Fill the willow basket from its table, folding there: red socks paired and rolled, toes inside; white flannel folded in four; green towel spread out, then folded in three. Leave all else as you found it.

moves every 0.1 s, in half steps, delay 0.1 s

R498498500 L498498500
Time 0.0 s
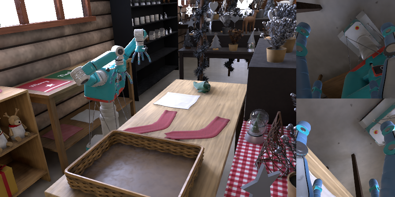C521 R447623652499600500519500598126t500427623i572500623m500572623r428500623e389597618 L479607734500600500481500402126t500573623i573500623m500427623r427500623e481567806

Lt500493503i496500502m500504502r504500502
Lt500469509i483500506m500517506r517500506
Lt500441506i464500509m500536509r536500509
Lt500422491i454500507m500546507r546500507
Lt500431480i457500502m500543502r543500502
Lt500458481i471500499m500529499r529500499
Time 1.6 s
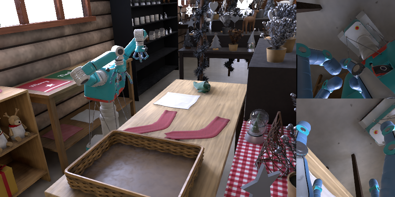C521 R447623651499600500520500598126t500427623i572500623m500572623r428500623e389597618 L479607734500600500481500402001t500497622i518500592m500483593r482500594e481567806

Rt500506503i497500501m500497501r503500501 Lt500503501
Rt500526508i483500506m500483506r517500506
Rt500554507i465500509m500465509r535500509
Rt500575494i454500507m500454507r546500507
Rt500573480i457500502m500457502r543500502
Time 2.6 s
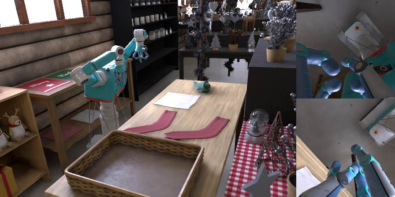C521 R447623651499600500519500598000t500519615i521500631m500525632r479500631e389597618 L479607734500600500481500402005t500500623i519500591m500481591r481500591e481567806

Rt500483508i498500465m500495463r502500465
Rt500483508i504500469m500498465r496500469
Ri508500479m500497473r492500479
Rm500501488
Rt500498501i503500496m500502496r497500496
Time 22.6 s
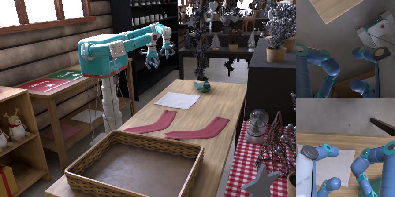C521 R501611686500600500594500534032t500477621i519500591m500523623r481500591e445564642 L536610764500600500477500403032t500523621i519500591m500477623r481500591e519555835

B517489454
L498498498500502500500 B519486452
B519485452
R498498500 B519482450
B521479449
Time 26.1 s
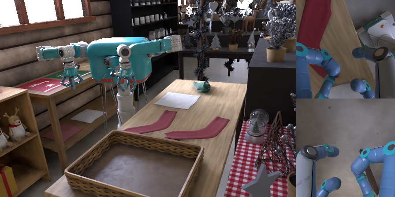C521 R383611595500600500549500413032t500477621i519500591m500523623r481500591e330564643 L466611574500600500400500506032t500523621i519500591m500477623r481500591e534555603

R506496501 B513432570
B517435577
L500498500 B520438585
R500500498 L502500498 B523440594
B525444598
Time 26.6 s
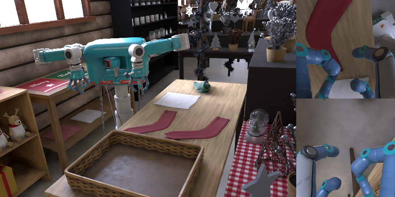C521 R403611575500600500566500425032t500477621i519500591m500523623r481500591e341564612 L488611571500600500401500487032t500523621i519500591m500477623r481500591e548555613

B527448599
L500498500 B529452603
B531456608
R504498501 B533460609
L502498500 B533464608
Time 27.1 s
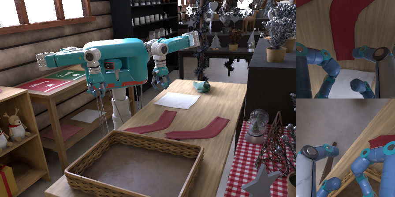C521 R435611554500600500584500446032t500477621i519500591m500523623r481500591e366564572 L518610574500600500409500459032t500523621i519500591m500477623r481500591e564555631

B533468607
B533472605
B532476601
B531479597
B530483592
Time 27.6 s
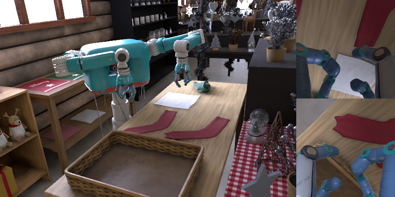C521 R473611542500600500596500472032t500477621i519500591m500523623r481500591e401564540 L546610585500600500424500435032t500523621i519500591m500477623r481500591e575555652

B528486586
B525488579
B523490572
R497496504 B520493564
B516494553
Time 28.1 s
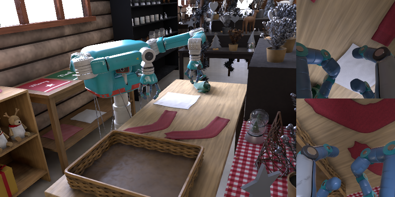C521 R501611541500600500600500492032t500477621i519500591m500523623r481500591e431564524 L564610597500600500439500421032t500523621i519500591m500477623r481500591e578555669

B512496537
R496496499 L496496499 B508498521
hold
R494496501
hold
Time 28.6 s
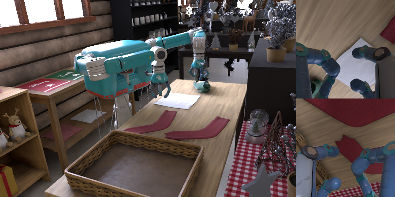C521 R509611542500600500600500499032t500477621i519500591m500523623r481500591e440564520 L569610603500600500444500417032t500523621i519500591m500477623r481500591e578555675

L500498500
hold
hold
hold
R505508497 L506508487497500495500
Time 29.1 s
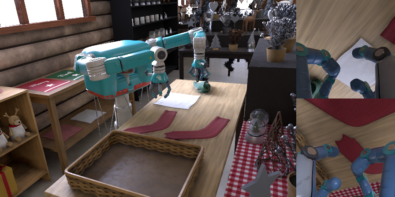C521 R509611542500600500600500499032t500477621i519500591m500523623r481500591e440564520 L569611602500600500444500417032t500523621i519500591m500477623r481500591e578555675

R509520491500502500500 L517520468493502491500
R516534484 L527534449490502486500
R521542481500502500500 L535542436488502482500
R523546481500502500500 L538548431487502480500
R523548479498504500500 L539548427485504480500
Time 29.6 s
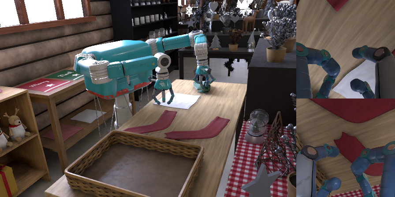C521 R514621537499600500600501497032t500477621i519500591m500523623r481500591e444570521 L577621587513599491443500418032t500523621i519500591m500477623r481500591e577561665

R523548479 L539548427485504480500
R523548479500502498500 L539548427485502480500
R523546479500502498500 L539548429485502480500
R523544481 L536546432487502480500
R518534486498502500500 L530534448488502484500
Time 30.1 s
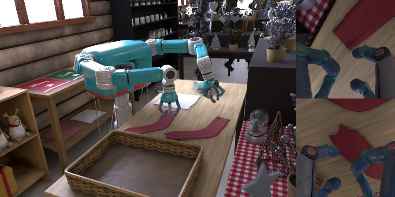C521 R521635531500600500600500495032t500477621i519500591m500523623r481500591e449577524 L588635567530593478441500419032t500523621i519500591m500477623r481500591e571571651

R511522492 L519522464492502489500
R503510496500502500500 L509510483
L501500494
L500496500
hold
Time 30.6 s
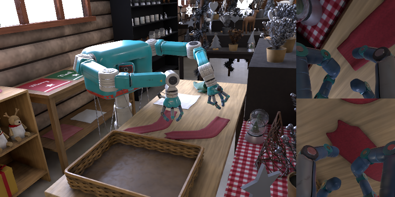C521 R522638530500600500600500494032t500477621i519500591m500523623r481500591e450579526 L591638562534590474440500420032t500523621i519500591m500477623r481500591e569574647

R500498502 L500500502
R500512502 L500514502
R502530502 L500530500
R502544502 L500542500
R502550502 L500548500
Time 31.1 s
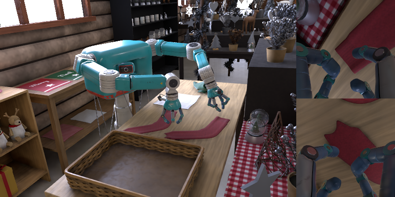C521 R523644530500600500600500494032t500477621i519500591m500523623r481500591e451583527 L591644562534590474440500420032t500523621i519500591m500477623r481500591e568578646

R502552502e505524509 L502552500
R501550504e505520509 L502550500
R499544504 L502544500
R500534502 L500534500
R500518500 L498518500
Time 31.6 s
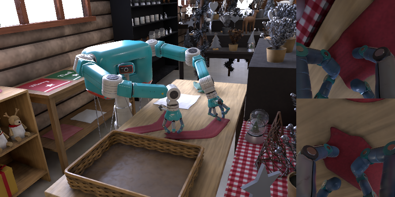C521 R523658530500600500600500494032t500477621i519500591m500523623r481500591e452589529 L592658561534590474440500420032t500523621i519500591m500477623r481500591e566586644

R500504502
hold
hold
R498504502 L498504502
R498508500 L498506502
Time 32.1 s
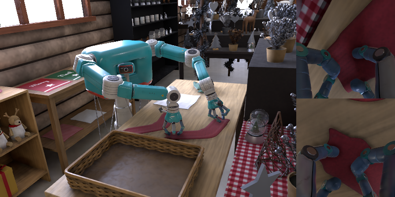C521 R523659531500600500600500494032t500477621i519500591m500522622r481500591e452590529 L592658561535590474440500420032t500523621i519500591m500478622r481500591e566586644

R498508502m500501501 L498506502500500500500
hold
hold
Rt500510500m500493501 L498506502
Rt500513500m500490498
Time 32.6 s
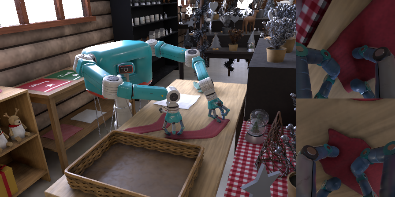C521 R523659531501600500600499493029t500479621i519500591m500521622r481500591e452590529 L592658561535590474440500420031t500523621i519500591m500478622r481500591e566586644

Rt500516497m500489497
Rt500517494m500488495
Rt500518492m500489495
Rt500516492m500490496
Rm500490496
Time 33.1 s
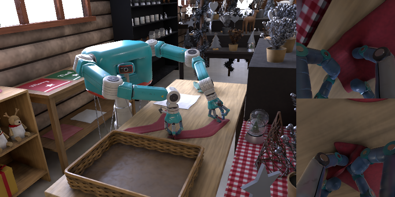C521 R523660531500600500600500494000t500498618i519500591m500511619r481500591e452590529 L592658561535590474440500420031t500523621i519500591m500478622r481500591e566586644

hold
hold
Lt500490502m500507501
Lt500484498m500512497
Lt500483497m500512496
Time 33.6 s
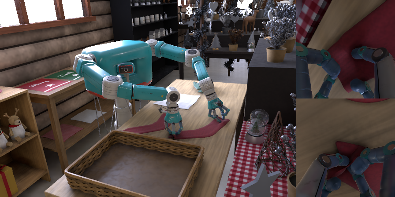C521 R523659531500600500600500494000t500498619i519500591m500512620r481500591e452590529 L592658561535590474440500420020t500516622i519500591m500482622r481500591e566586644

Lt500481492m500513494
Lt500481490m500511495
Lt500484491m500510496
hold
Lt500488492
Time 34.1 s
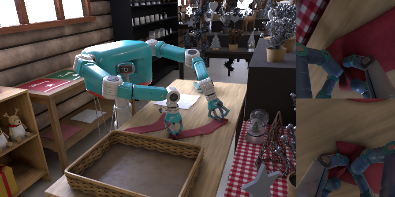C521 R523659531500600500600500494000t500498619i519500591m500512620r481500591e452590529 L592659561535590474440500420001t500502619i519500591m500488620r481500591e566587644

hold
hold
hold
R504484488500500498500 L505484493496502501500
R507464479499500496500 L510466483490502501500
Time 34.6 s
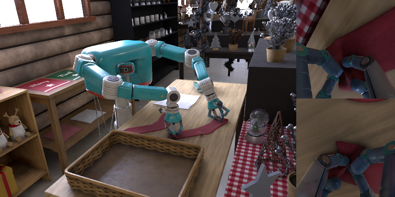C521 R523658530501600500600499494000t500499619i519500591m500512620r481500591e452590529 L592658561534590473439499420001t500501619i519500591m500488620r481500591e566586644

R510444471499500496500 L514446474484502500500
R510436471499500494500 L512436471482504501500m500512494
R512432469499500494500 L512432471482504501500
R511432467499500494500 L510434471483504504500
R502426470499498496500 L499428476487502508500
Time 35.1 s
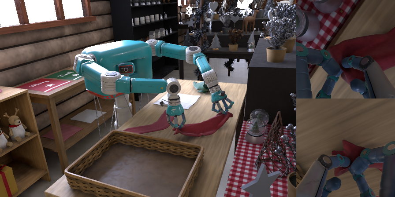C521 R527642521506600499600494494000t500500618i519500591m500513621r481500591e452582527 L596642552531585458437485423000t500501619i519500591m500487621r481500591e568581645

R487424476498496500500 L484424486494500513500
R472422482499492504500e486454484 L462422497501498518500
R460426486501490508500 L445424506509496523500
R451436493501490508500 L433434517513492524500e498454498
R443446500501490508500 L424446521517492525500
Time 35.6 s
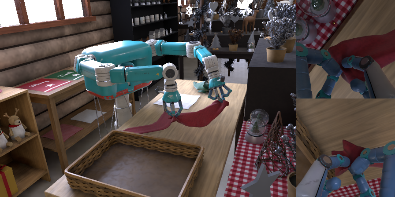C521 R519623516502600499600498501000t500500618i519500591m500513621r481500591e445570522 L584623552517591461444477421000t500501619i519500591m500487621r481500591e568570645

R438468509501488504500 L419468531519490519500
R437488515502488502500 L416488536520490515500
R435498519500488502500 L415496540522490513500
R434500521500488502500 L415500542523488511500
R434500521500488500500 L415502542523488509500
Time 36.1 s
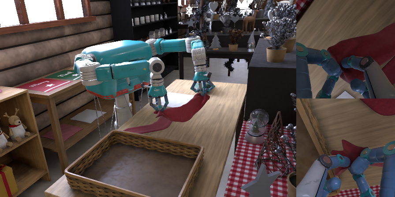C521 R502619520500600500599500512000t500500618i519500591m500513621r481500591e429568515 L561619562506598481455486412000t500501619i519500591m500487621r481500591e567564645

R434504521500488500500 L415502540523488509500
R436508521500490500500 L417506541521490509500
R445516520502490500500 L426516538519490509500
R462530515 L452532527513494506500
R480546511500498502500 L476546515506498503500
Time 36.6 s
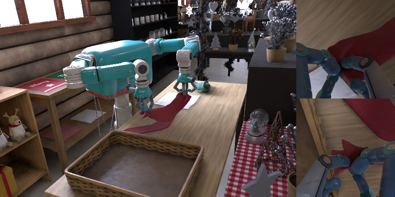C521 R487624525501600500598499521000t500500618i519500591m500513621r481500591e415570512 L542624573500600499464499407000t500500618i519500591m500487621r481500591e565565642

R488554512 L486554512
R488552514 L488552514
R483548518 L485548518500500500500
R481546521e488516498 L481546521
R478542527 L476542529
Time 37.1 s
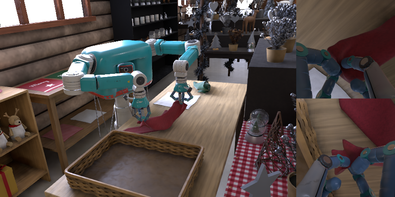C521 R483638529500600500598500521000t500500618i519500591m500513621r481500591e413577512 L538638577500600500464500407000t500500618i519500591m500487621r481500591e567572643

R471536534 L471536534
R466530538 L466530538
R464528537 L466528540
R466528538 L468528538
R469528536 L469528536
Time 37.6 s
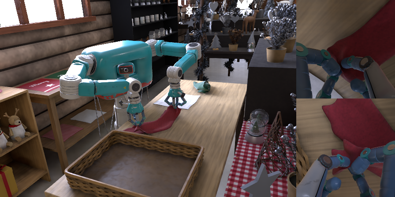C521 R474648539500600500598500521000t500500618i519500591m500513621r481500591e409581512 L529648587500600500464500407000t500500618i519500591m500487621r481500591e569577646

R471528532 L471526532
R473526531 L473526531
R476524529 L476526529
R480522525 L478522525
R488512514 L486510514
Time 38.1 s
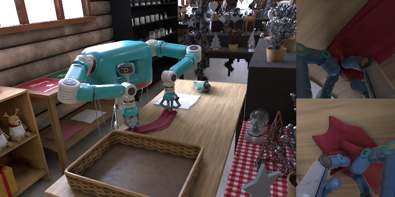C521 R468655547500600500598500521000t500500618i519500591m500513621r481500591e406586512 L523655595500600500464500407000t500500618i519500591m500487621r481500591e569582647

hold
hold
hold
L500498502t500511503m500490502
Lt500512502
Lt500512502
